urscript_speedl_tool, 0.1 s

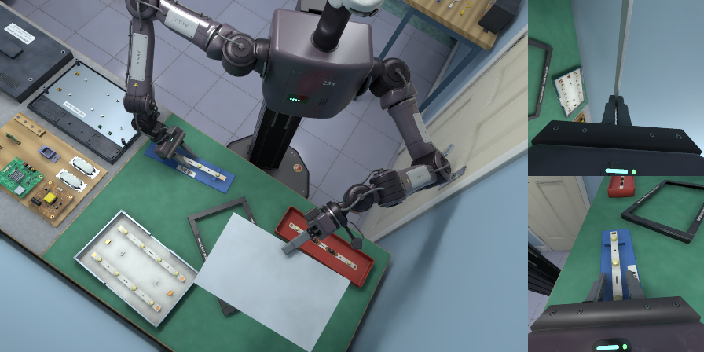R -40 1304 619, 72 61 -33, -41 0 -91, 36. L 217 946 233, -77 35 -53, -19 -92 -33, 3. Base. Camera 1331, 15 90 40, 99 -17 0

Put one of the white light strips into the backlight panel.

speedl(in_tool([0.000, 0.000, 0.000, 0.00, 0.00, 0.00]), a=5) # right
rq_move(228) # right
speedl(in_tool([0.000, 0.000, 0.000, 0.00, 0.00, 0.00]), a=5) # left
rq_move(255) # left
set_base([0.000, 0.000, 0.00])
